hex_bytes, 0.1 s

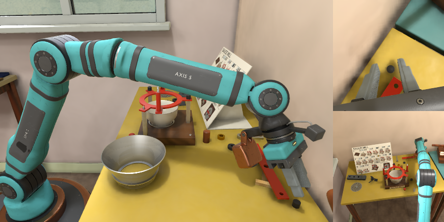R 307 392 395, 36 85 -39, -74 0 -68, 33. Base. Camera 455, -1 43 90, 100 2 0

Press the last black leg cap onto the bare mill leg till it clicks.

7A77F48877F37FD7F7B3D800800800
